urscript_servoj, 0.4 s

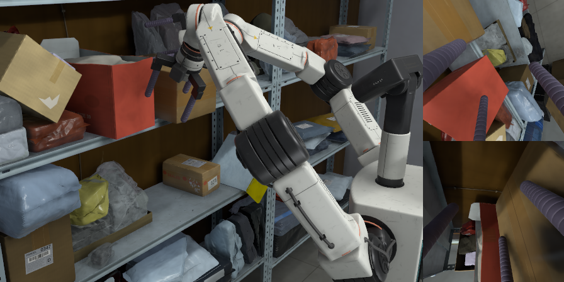R joints 138 25 80 74 61 61 62, 774 -46 1277, 95 22 -21, 10 -87 -48, 114. L joints 157 34 64 81 -20 -101 -43, 592 141 1176, 50 -20 -84, -74 41 -54, 116. Torso joints 447. Camera -70 1203 1493, 43 -84 -32, -89 -46 0
servoj([2.4164, 0.4310, 1.4002, 1.2843, 1.0582, 1.0640, 1.0806]) # right
rq_move(4) # right
servoj([2.7427, 0.5883, 1.1215, 1.4064, -0.3506, -1.7636, -0.7531]) # left
rq_move(0) # left
set_torso([0.447])

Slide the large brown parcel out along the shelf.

servoj([2.4470, 0.4151, 1.4169, 1.2227, 1.1535, 1.1473, 0.9688]) # right
rq_move(3) # right
servoj([2.7435, 0.5873, 1.1217, 1.4054, -0.3496, -1.7645, -0.7526]) # left
